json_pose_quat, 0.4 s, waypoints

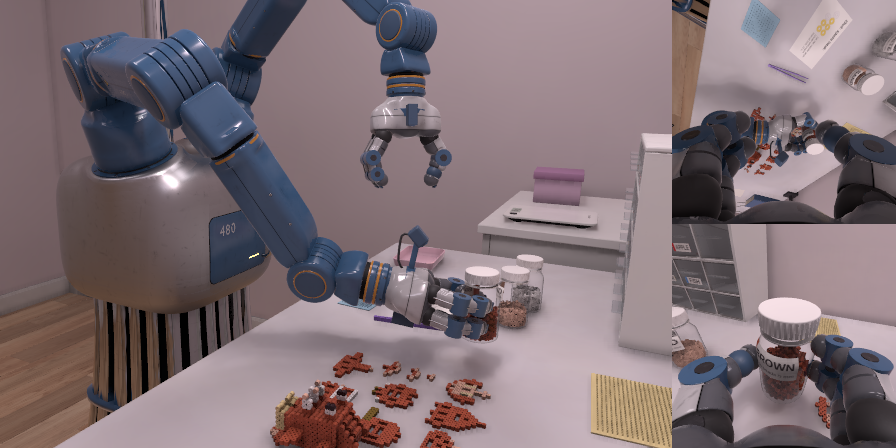R 680 -163 88, 94 29 -16, 30 -95 0, 43, tips 0 -32 115, 15 34 117, -15 34 117. L 541 -66 245, 9 -12 -99, 83 56 0, 59, tips 0 42 116, 15 -40 117, -15 -40 117. Camera 840 -896 359, -44 87 -22, 89 45 2
{"right": {"position": [0.680, -0.163, 0.088], "rotation": [0.097, -0.753, -0.115, -0.641], "gripper": 0.043, "thumb": [0.000, -0.032, 0.115], "index": [0.015, 0.034, 0.117], "middle": [-0.015, 0.034, 0.117]}, "left": {"position": [0.541, -0.066, 0.245], "rotation": [0.067, 0.469, 0.880, -0.034], "gripper": 0.059, "thumb": [0.000, 0.042, 0.116], "index": [0.015, -0.040, 0.117], "middle": [-0.015, -0.040, 0.117]}}

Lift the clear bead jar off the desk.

{"right": {"position": [0.598, -0.120, 0.087], "rotation": [0.140, -0.742, -0.165, -0.635], "gripper": 0.029, "thumb": [0.000, -0.013, 0.106], "index": [0.015, 0.017, 0.111], "middle": [-0.015, 0.017, 0.111]}, "left": {"position": [0.552, -0.083, 0.215], "rotation": [0.029, 0.586, 0.809, -0.009], "gripper": 0.060, "index": [0.015, -0.041, 0.117], "middle": [-0.015, -0.041, 0.117]}}
